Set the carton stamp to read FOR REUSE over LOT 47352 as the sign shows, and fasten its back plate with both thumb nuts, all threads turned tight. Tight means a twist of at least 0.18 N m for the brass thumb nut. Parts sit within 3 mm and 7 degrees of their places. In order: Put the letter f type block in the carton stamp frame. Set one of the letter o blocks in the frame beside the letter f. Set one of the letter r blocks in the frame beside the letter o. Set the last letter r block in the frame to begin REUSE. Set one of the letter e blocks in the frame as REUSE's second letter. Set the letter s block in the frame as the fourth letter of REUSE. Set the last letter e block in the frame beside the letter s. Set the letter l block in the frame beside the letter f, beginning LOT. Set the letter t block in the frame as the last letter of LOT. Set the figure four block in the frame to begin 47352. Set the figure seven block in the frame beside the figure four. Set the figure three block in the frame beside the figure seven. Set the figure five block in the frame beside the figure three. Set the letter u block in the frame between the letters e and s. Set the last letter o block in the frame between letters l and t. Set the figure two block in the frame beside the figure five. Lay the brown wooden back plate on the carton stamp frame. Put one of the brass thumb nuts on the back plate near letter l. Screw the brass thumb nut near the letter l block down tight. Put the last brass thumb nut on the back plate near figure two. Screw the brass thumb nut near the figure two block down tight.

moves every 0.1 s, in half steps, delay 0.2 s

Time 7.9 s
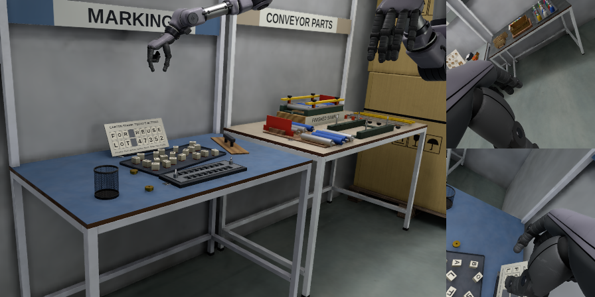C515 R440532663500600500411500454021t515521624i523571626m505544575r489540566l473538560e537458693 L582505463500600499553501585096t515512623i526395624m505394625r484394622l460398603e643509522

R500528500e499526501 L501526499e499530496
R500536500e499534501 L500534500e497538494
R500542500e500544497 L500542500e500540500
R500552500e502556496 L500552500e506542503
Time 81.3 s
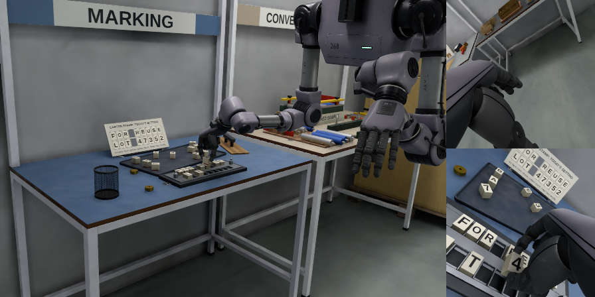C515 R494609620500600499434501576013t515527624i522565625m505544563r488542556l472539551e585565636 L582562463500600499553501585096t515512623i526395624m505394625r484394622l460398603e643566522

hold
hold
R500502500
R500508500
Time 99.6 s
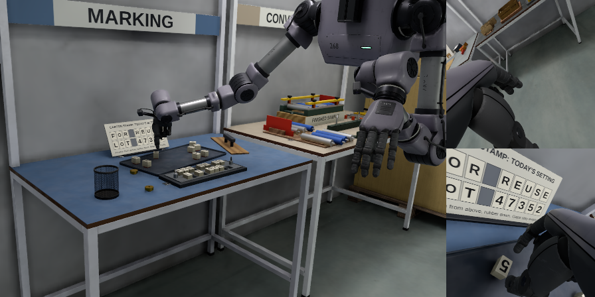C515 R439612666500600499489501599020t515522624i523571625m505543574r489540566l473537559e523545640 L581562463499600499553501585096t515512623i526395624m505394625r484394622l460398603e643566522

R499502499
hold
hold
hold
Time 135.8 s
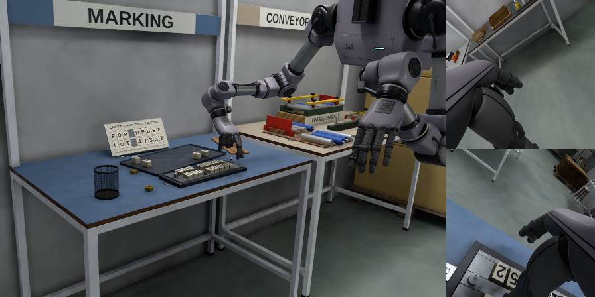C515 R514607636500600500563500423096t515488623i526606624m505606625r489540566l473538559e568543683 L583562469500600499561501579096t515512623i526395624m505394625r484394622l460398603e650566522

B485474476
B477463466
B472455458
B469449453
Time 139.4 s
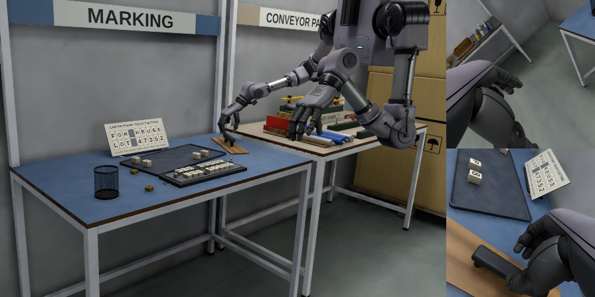C515 R516608737500600500405500468032t515524624i523571625m505570625r489540566l473538559e614531754 L562562530499600500579501561096t515512623i526395624m505394625r484394622l460398603e641566565

R501510499t500501500
R501522499
R503530497501500499500
R501530499t500501500i500499500m500499500
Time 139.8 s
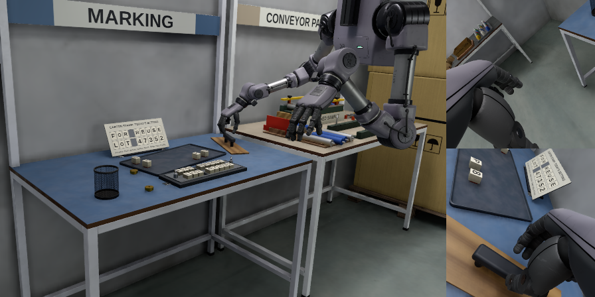C515 R516609736500600500405500467031t515524624i523570625m505570625r489540566l473538559e614532753 L562562531499600500579501561096t515512623i526395624m505394625r484394622l460398603e641566565

R500520500t500505500i500495500m500496500
R500510500m500496500
R499504501t500505500i500495500m500496500
Rt500499500i500495500m500496500
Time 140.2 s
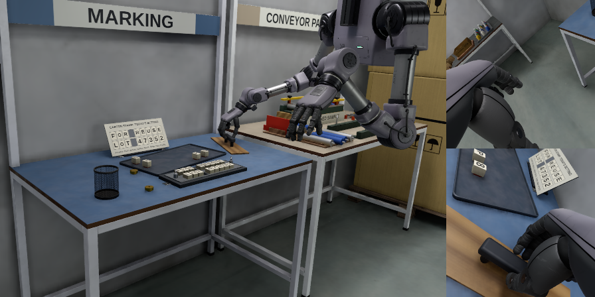C515 R516615736500600500406500467026t515527624i522567625m505568625r489540566l473538559e614537749 L562562530499600500579501561096t515512623i526395624m505394625r484394622l460398603e641566565

R500502500t500499500m500496500
R500504500t500501500i500499500m500501500
Rt501514496i500496498m500497498r500500499l500500499
Rt502526491i499490496m500491495r500500497l500500498
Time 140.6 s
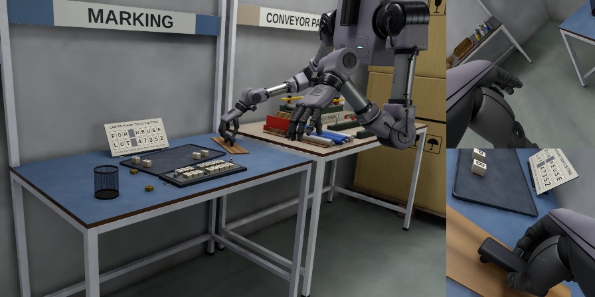C515 R516615736500600500406500467022t515526625i522563626m505563625r489540566l473538559e614538748 L562562530499600500579501561096t515512623i526395624m505394625r484394622l460398603e641566565

Rt503533487i499484494m500486494l500500497
Rt504530487r500500497
R500496500t504530488m500486494r500500497l500500498
R500482500l500500498
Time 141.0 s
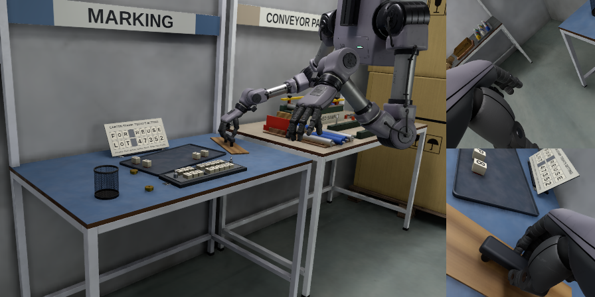C515 R516616736500600500405500467018t515531624i522563625m505564624r489540563l473538557e614538748 L562562530499600500579501561096t515512623i526395624m505394625r484394622l460398603e641566565

R500464500t504529488r500500497l500500498
R499440501
R500424503t504528489r500501497l500501498
R499434501
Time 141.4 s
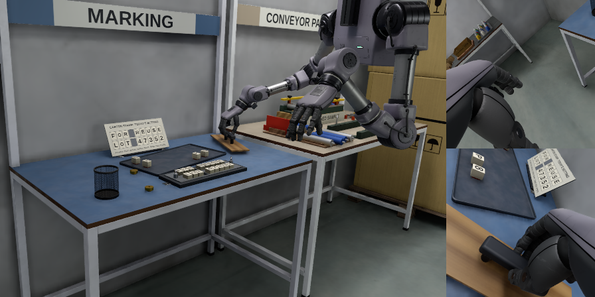C515 R516610736500600500405500467018t515531624i522563625m505564624r489540559l473538554e614535750 L562562530499600500579501561096t515512623i526395624m505394625r484394622l460398603e641566565

R499454499t504527490i499485495m500487495l500501498
R500476497r500501499
R501490499t504526490l500501499
Rr500502499
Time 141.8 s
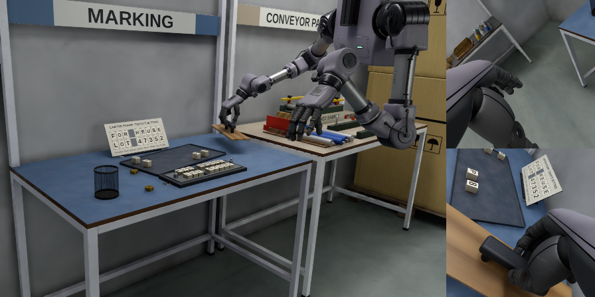C515 R516598736500600501406500467018t515531624i522563625m505564625r488541557l473539552e612519761 L562562530499600500579501561096t515512623i526395624m505394625r484394622l460398603e641566565

Rt503525490i499486495m500488495l500501499
Rt503524491
B504503501
B511509504
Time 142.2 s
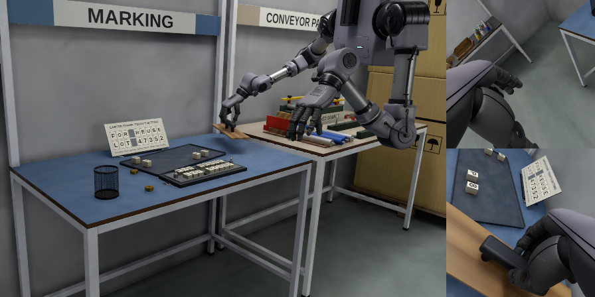C515 R516598736500600501405500467018t515531624i522563625m505563625r488543556l472540551e612517762 L562562530499600500579501561096t515512623i526395624m505394625r484394622l460398603e641566565

B519516508
R495500494 B527522511
B534529514
B540534516
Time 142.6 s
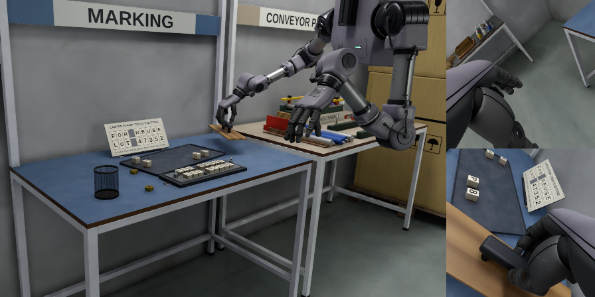C515 R510598729500600500406500466018t515531624i522563625m505563625r488543556l472540551e607517757 L560562524499600500578501562096t515512623i526395624m505394625r484394622l460398603e638566561

B545538519
Rm500489495 B549541520
B551543521
B551544521
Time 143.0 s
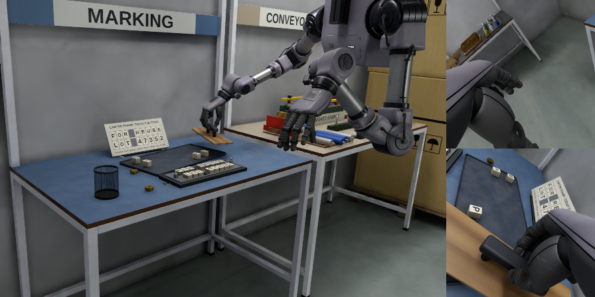C515 R492598704500600501408500461018t515531624i522563625m505563625r488543556l472540551e588517739 L551562501499600500575501566096t515512623i526395624m505394625r484394622l460398603e629566544

B552545522
B551544521
B548541520
B544537518
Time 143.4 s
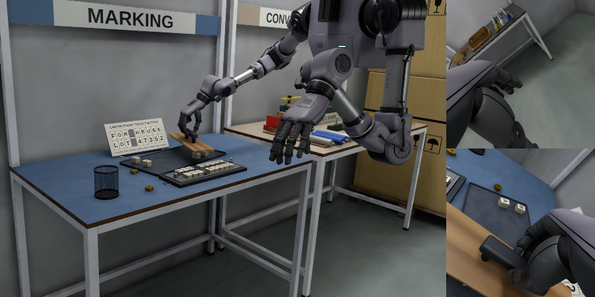C515 R470598671500600501411500455018t515531624i522563625m505563625r488543556l472540551e565517712 L543562473499600500571501571096t515512623i526395624m505394625r484394622l460398603e617566520

B539533516
B533528513
B526521510
B518515507
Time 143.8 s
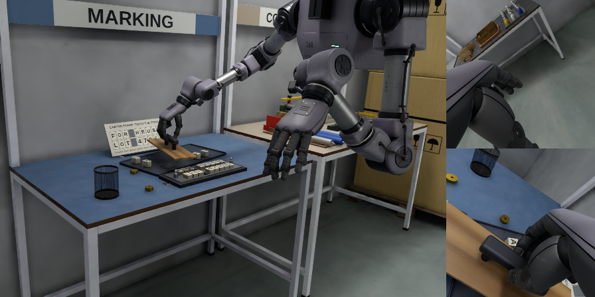C515 R454598642500600501413500451018t515531624i522563625m505563625r488543556l472540551e545517687 L537561448499600499567501574096t515512623i526395624m505394625r484394622l460398603e608566498

B510509505
hold
hold
hold
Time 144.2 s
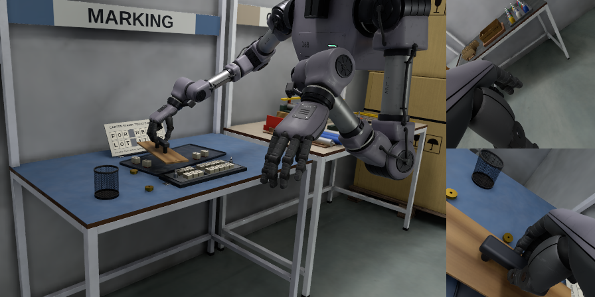C515 R448598631500600501414500449018t515531624i522563625m505563625r488543556l472540551e537517676 L535561439499600499565501576096t515512623i526395624m505394625r484394622l460398603e605566489

hold
hold
hold
hold
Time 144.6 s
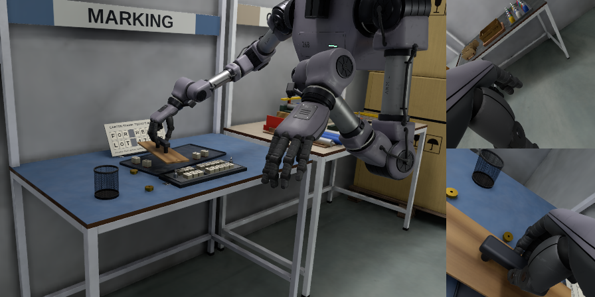C515 R449598632500600501414500449018t515531624i522563625m505563625r488543556l472540551e537517677 L535562440500600499565501576096t515512623i526395624m505394625r484394622l460398603e605566489

R507496499500504500500
R519492496500508500500
R537492493500520500500
R550496489500536500500
R564498484500556500500
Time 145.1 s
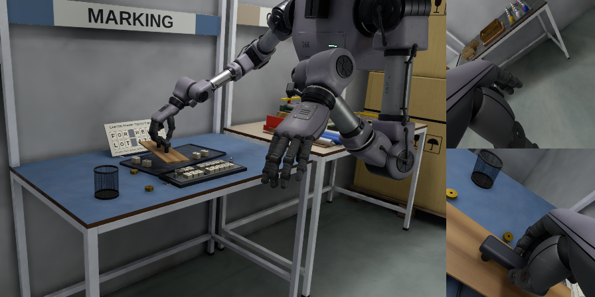C515 R450597632500600501412500452018t515531624i522563625m505563625r488543556l472540551e538515678 L535562440500600500565501576096t515512623i526395624m505394625r484394622l460398603e605566489

R570498481500576500500
R571498483499590501500
R570498481499596501500
R573498481500596500500
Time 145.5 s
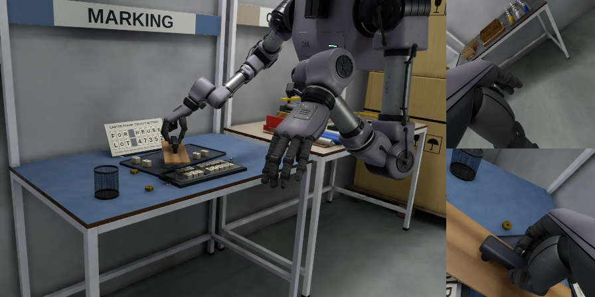C515 R463596629501600501401501489018t515531624i522563625m505563625r488543556l472540551e548518678 L535562440500600500565501576096t515512623i526395624m505394625r484394622l460398603e605566489

R571500480499584499500
R569504483500568497500
R567508484500550497500
R556516486501528499500
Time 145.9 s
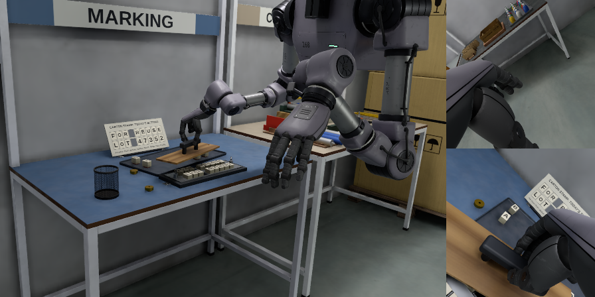C515 R478596626500600500415500553018t515531624i522563625m505563625r488543556l472540551e571546654 L535561440500600499565501576096t515512623i526395624m505394625r484394622l460398603e605566489

R543522490501512499500
R521522494500504500500
R506520497
R500512500
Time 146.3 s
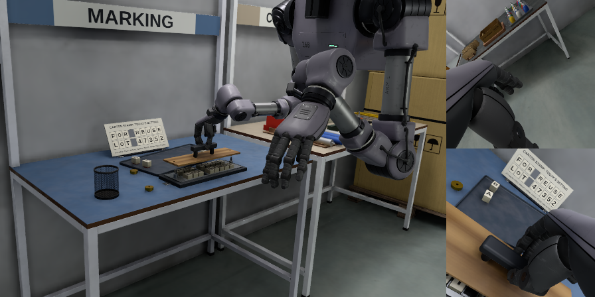C515 R490599623500600500430500572018t515531624i522563625m505563625r488543556l472540551e583554637 L535562440500600499565501576096t515512623i526395624m505394625r484394622l460398603e605566489

hold
hold
hold
hold
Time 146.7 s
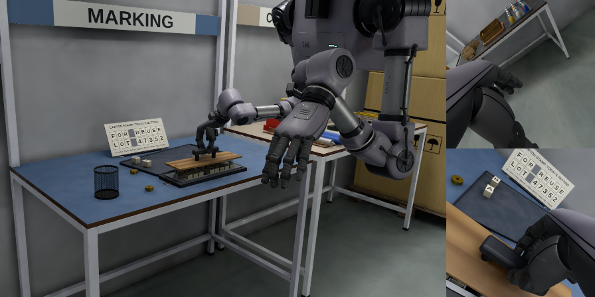C515 R491602623500600500431500572018t515531624i522563625m505563625r488543556l472540551e585554635 L535562440500600500565501576096t515512623i526395624m505394625r484394622l460398603e605566489

R500502500501498499500
R499504499
R499506499500498500500
R499508501
R499510501
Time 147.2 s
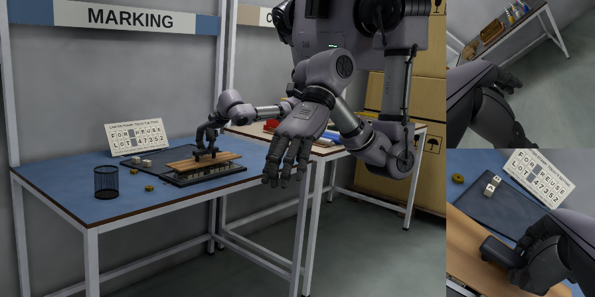C515 R491603623501600500430500572018t515531624i522563625m505563625r488543556l472540551e585554634 L535562440500600499565501576096t515512623i526395624m505394625r484394622l460398603e605566489

R500510500
R501510499
R500510500
R499510501
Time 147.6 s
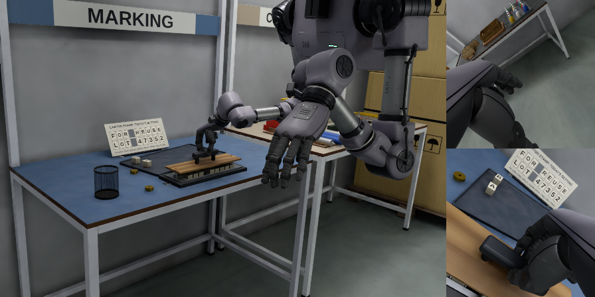C515 R491605623501600500430500571018t515531624i522563625m505563625r488543556l472540551e585554634 L535562440500600499565501576096t515512623i526395624m505394625r484394622l460398603e605566489

R500508500
R500506500
R500506500t501518494i499489497m500491496
R500504500t500506498i500496499m500497499
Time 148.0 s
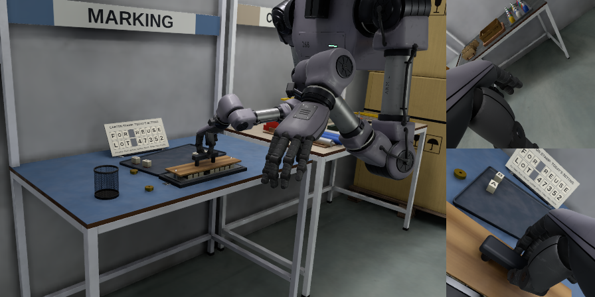C515 R491607623501600500430500571018t515531624i522563625m505563625r488543556l472540551e585554633 L535562440500600500565501576096t515512623i526395624m505394625r484394622l460398603e605566489

R500502500t500499500i500501500m500501500
hold
Ri500501500m500501500
Rt500500499i500501500m500501500
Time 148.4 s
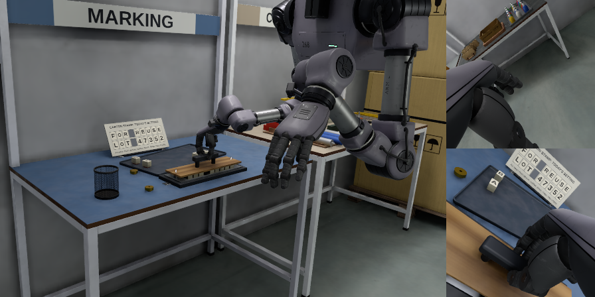C515 R491608623501600500430500571021t515528624i522565625m505564625r488543556l472540551e586554633 L535562440500600500565501576096t515512623i526395624m505394625r484394622l460398603e605566489

Rt500498500i500503500m500503500
Rt500493500i501506500m500506500r500499503l500499502
Rr500498506l501498505
Rt500499500i500501500m500501500r500497507l501498506
R497488500500498500500t500498500i500502500m500502500r500498506l500499505
R493466498500494500500i500502500m500502500r500499504l500500504
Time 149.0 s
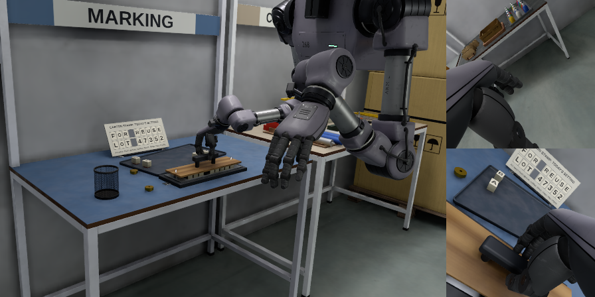C515 R491608623501600500430500571033t515523624i523570625m505570625r488542559l473539553e586554633 L535562440500600500565501576096t515512623i526395624m505394625r484394622l460398603e605566489

R466456496500480500500
R428462493500460500500
R396474491500440500500r500500501
R384488490500430500500
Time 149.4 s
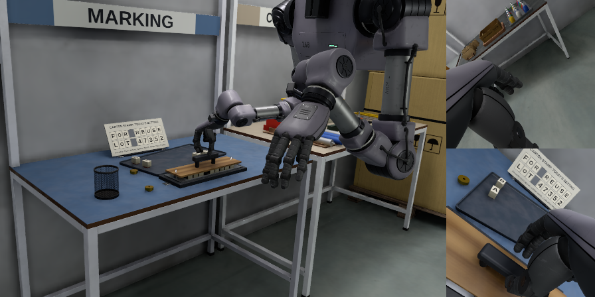C515 R488602622501600500425500566036t515521624i523572625m505572625r489540565l473538559e583554637 L535562440500600500565501576096t515512623i526395624m505394625r484394622l460398603e605566489

R382496487500418500500
R382500487500412500500
R386500489499412501500
R386500489497412500500
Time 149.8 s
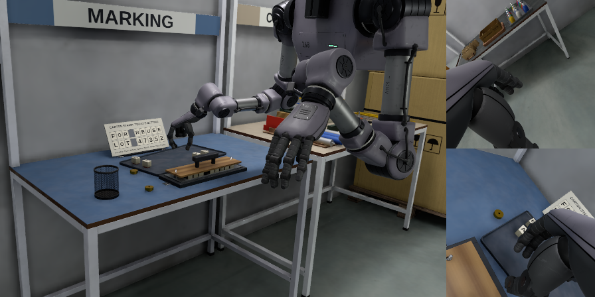C515 R465599620501600501402501522037t515521624i523573625m505572625r489540566l473538559e562549652 L535562440500600500565501576096t515512623i526395624m505394625r484394622l460398603e605566489

R388506492499416501500
R393518491499422501500
R410538491499432501500
R431564490499438501500
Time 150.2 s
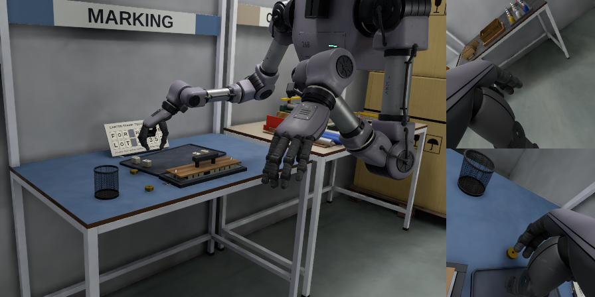C515 R441600618501600501409502459037t515521624i523573625m505573625r489540566l473538559e538544656 L535562440500600499565501576096t515512623i526395624m505394625r484394622l460398603e605566489

R458576493499450501500
R483568494499466501500
R496544498500484500500
R501522501501494501500
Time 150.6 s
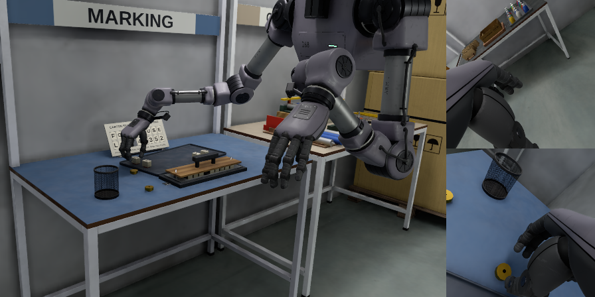C515 R426612616501600500436500424037t515521624i523573625m505573625r489540566l473538559e518547641 L535562440500600499565501576096t515512623i526395624m505394625r484394622l460398603e605566489

R501504501501498501500
R501502501
hold
hold
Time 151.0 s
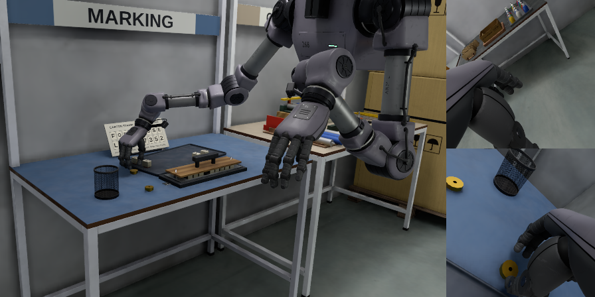C515 R425617615500600500442500419037t515521624i523573625m505573625r489540566l473538559e515547636 L535562440500600499565501576096t515512623i526395624m505394625r484394622l460398603e605566489

R501510501
R503520500
R501522499
R501518499t500501500i500498500m500499500
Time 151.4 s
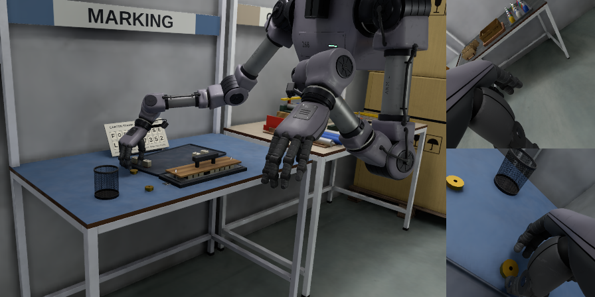C515 R425618616500600500442500419037t515521624i523573625m505573625r489540566l473538559e515547636 L535562440500600500565501576096t515512623i526395624m505394625r484394622l460398603e605566489

R500512500t500505500i500495500m500495500
R499508501t500508500i500495500m500492500
Rt500503500i499495500m500496500
R500502500t500503500i499495500m500496500
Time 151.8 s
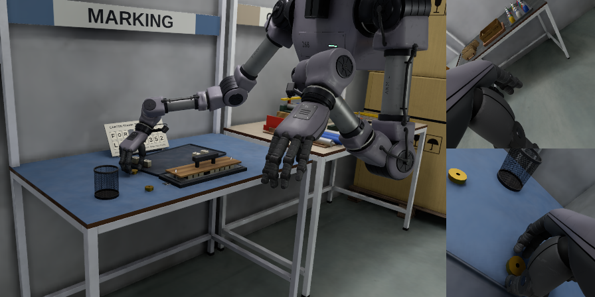C515 R426622615500600500442500419033t515523624i523570625m505571625r489540566l473538559e514548634 L535562440500600499565501576096t515512623i526395624m505394625r484394622l460398603e605566489

Rt500501500i500499500m500499500
Rt500506499i500498499m500497499r500500498l500500499
Rt501509498i500497499m500497499r500500497l500500497
Rr500500497
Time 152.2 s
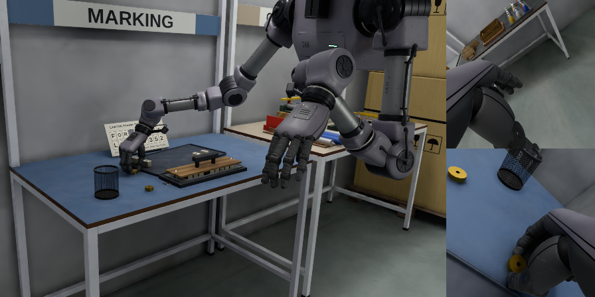C515 R425623615500600500442500419024t515526624i522565626m505566625r489540566l473538559e514548633 L535562440500600500565501576096t515512623i526395624m505394625r484394622l460398603e605566489

R500498500t501509498i500495499m500495499r500500497l500500498
R500480500500498500500r500500497l500500498
R504456499500490500500t500510498m500494498r500500497l500500498
R522434491500464500500i500495499m500494498r500500497l500500498
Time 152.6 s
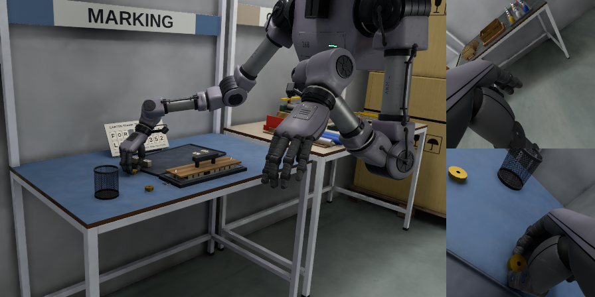C515 R426623615500600500442500419022t515528624i522565625m505565625r489540562l473538556e514548634 L535562440500600500565501576096t515512623i526395624m505394625r484394622l460398603e605566489

R545424478500438500500t501511497i500494499r500501497l500501498
R566442466499420499500t501513496m500493497l500501498
R581470460499412499500t502514496i499493498r500501498l500501498
R588488456499406499500m500492497r500501499l500501498
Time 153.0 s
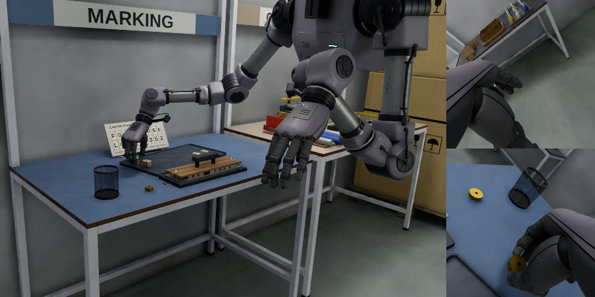C515 R430610613499600501463500407021t515528624i522565625m505565625r489540558l473538554e516545640 L535562440500600500565501576096t515512623i526395624m505394625r484394622l460398603e605566489

R588496456499410499500r500501499
R586500455500416497500r500501499l500501499
R585502456500426497500
R568506464500448497500
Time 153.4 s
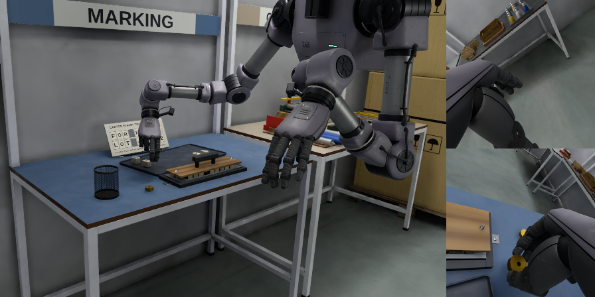C515 R448606605499600500527501404021t515529624i522564625m505565625r488542557l472539551e517547639 L535562440500600500565501576096t515512623i526395624m505394625r484394622l460398603e605566489

R545510478499470499500
R522508491
R506502497
hold
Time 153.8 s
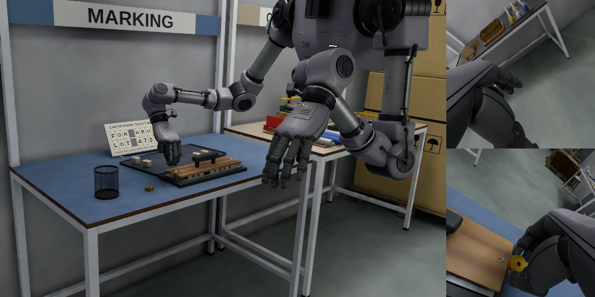C515 R462607598499600500562501421021t515529624i522564625m505565625r488542556l472540551e522553633 L535562440500600499565501576096t515512623i526395624m505394625r484394622l460398603e605566489

hold
R501500499
R504502502
R507504504501500499500
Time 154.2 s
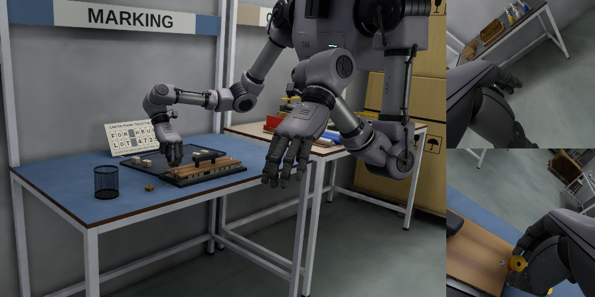C515 R463608598500600500563500422021t515529624i522564625m505565625r488542556l472540551e522553633 L535562440500600499565501576096t515512623i526395624m505394625r484394622l460398603e605566489

R510506505
R510506505
R510504505
R507504504
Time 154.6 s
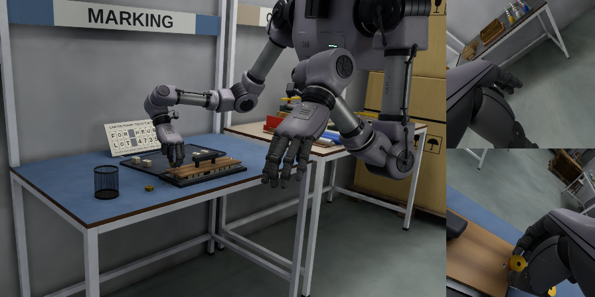C515 R465609598500600500563500422021t515529624i522564625m505565625r488542556l472540551e523553633 L535562440500600500565501576096t515512623i526395624m505394625r484394622l460398603e605566489

R506506503
R504510502
R501510499
R500510500
